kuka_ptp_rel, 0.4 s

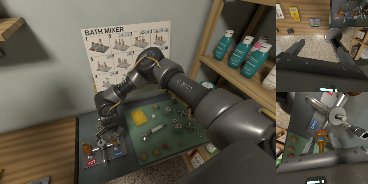R joints 88 5 -125 92 -55 -4 -127, 478 -78 102, 1 0 -100, 83 56 0, 50. L joints 152 37 -122 123 -71 44 147, 400 271 531, 0 0 -100, -39 -92 0, 110. Torso joints 932. Base. Head -27 43. Camera 124 -37 769, 65 -33 -69, -46 -89 0

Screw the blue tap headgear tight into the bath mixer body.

R: PTP_REL {A1 -0.01, A2 -0.11, A3 -0.08, A4 -0.15, A5 -0.04, A6 0.16, A7 -0.16}
R: GRIP(31.1)
L: PTP_REL {A1 -0.04, A2 0.05, A3 -0.08, A4 -0.07, A5 -0.03, A6 -0.04, A7 -0.15}
